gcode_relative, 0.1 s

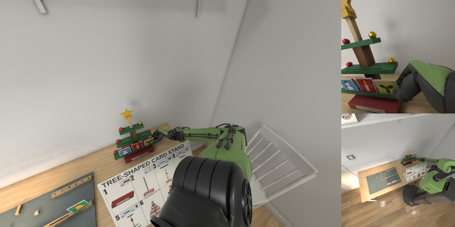R 444 -452 100, 51 52 -68, 80 -59 14, 6, tips 15 32 124, 16 62 125, 7 44 74, -10 40 66. Base. Head -60 39. Camera 92 -75 735, 39 -68 -63, -87 -50 0

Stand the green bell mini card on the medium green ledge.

G91 G1 X1.4 Y-0.6 Z-0.1 A-0.2 B-0.1 C-0.2 S6.6
